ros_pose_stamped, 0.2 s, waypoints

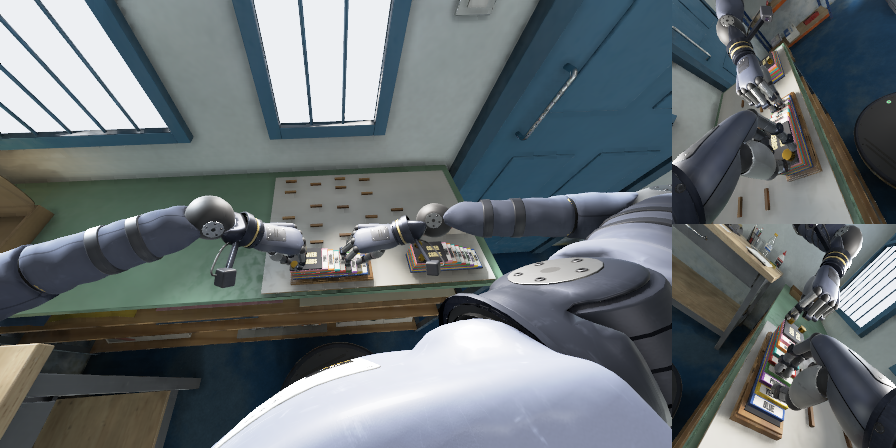R 336 -171 63, 12 32 -94, 31 89 34, 15, tips 15 31 125, 24 62 125, 6 61 126, -10 40 66, -21 39 59. L 368 -22 105, 0 0 -100, 18 98 0, 0, tips 5 -35 125, 27 -55 125, 7 -44 69, -10 -41 63, -21 -40 57. Base. Head -23 55. Camera 115 -27 598, 53 -22 -82, -39 -92 0
right_pose: {position: {x: 0.3356, y: -0.1714, z: 0.0631}, orientation: {x: 0.165, y: 0.971, z: 0.171, w: 0.033}}
right_gripper: {position: 0.0152}
right_thumb: {thumb_x: 0.0150, thumb_y: 0.0314, thumb_z: 0.1246}
right_index: {index_x: 0.0240, index_y: 0.0619, index_z: 0.1252}
right_middle: {middle_x: 0.0059, middle_y: 0.0613, middle_z: 0.1256}
right_ring: {ring_x: -0.0099, ring_y: 0.0403, ring_z: 0.0657}
right_little: {little_x: -0.0214, little_y: 0.0393, little_z: 0.0594}
left_pose: {position: {x: 0.3684, y: -0.0224, z: 0.1048}, orientation: {x: 0.092, y: 0.996, z: -0.002, w: 0.002}}
left_gripper: {position: 0.0000}
left_thumb: {thumb_x: 0.0053, thumb_y: -0.0354, thumb_z: 0.1250}
left_index: {index_x: 0.0272, index_y: -0.0548, index_z: 0.1252}
left_middle: {middle_x: 0.0069, middle_y: -0.0440, middle_z: 0.0694}
left_ring: {ring_x: -0.0101, ring_y: -0.0411, ring_z: 0.0628}
left_little: {little_x: -0.0210, little_y: -0.0401, little_z: 0.0569}
base: {forward: 0.0000, left: 0.0000, turn_left: 0.000}
head: {pan: -0.399, tilt: 0.958}

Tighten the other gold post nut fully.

right_pose: {position: {x: 0.3358, y: -0.1725, z: 0.0582}, orientation: {x: 0.165, y: 0.972, z: 0.167, w: 0.030}}
right_gripper: {position: 0.0176}
right_thumb: {thumb_x: 0.0146, thumb_y: 0.0314, thumb_z: 0.1246}
right_index: {index_x: 0.0241, index_y: 0.0621, index_z: 0.1252}
right_middle: {middle_x: 0.0061, middle_y: 0.0652, middle_z: 0.1282}
right_ring: {ring_x: -0.0102, ring_y: 0.0404, ring_z: 0.0657}
right_little: {little_x: -0.0210, little_y: 0.0394, little_z: 0.0593}
left_pose: {position: {x: 0.3702, y: -0.0246, z: 0.1042}, orientation: {x: 0.092, y: 0.996, z: -0.002, w: 0.002}}
left_gripper: {position: 0.0041}
left_thumb: {thumb_x: 0.0043, thumb_y: -0.0314, thumb_z: 0.1240}
left_index: {index_x: 0.0262, index_y: -0.0608, index_z: 0.1251}
left_middle: {middle_x: 0.0068, middle_y: -0.0441, middle_z: 0.0687}
left_ring: {ring_x: -0.0102, ring_y: -0.0411, ring_z: 0.0624}
left_little: {little_x: -0.0206, little_y: -0.0402, little_z: 0.0571}
base: {forward: 0.0001, left: 0.0001, turn_left: 0.000}
